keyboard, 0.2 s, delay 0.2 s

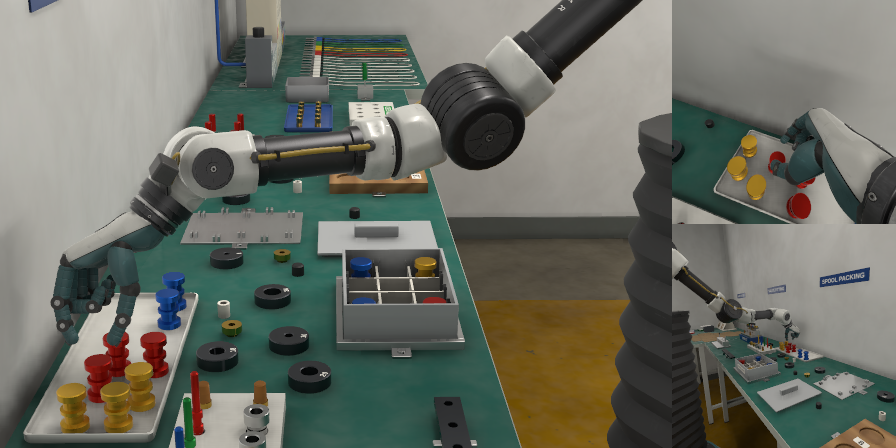R -267 469 926, -3 90 -44, -100 -3 2, 17, tips 15 24 124, 15 70 125, 6 44 74, -10 40 66, -21 39 59. Base. Camera 551, 0 35 94, 100 0 0

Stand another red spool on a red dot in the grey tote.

> d2 r1 w1
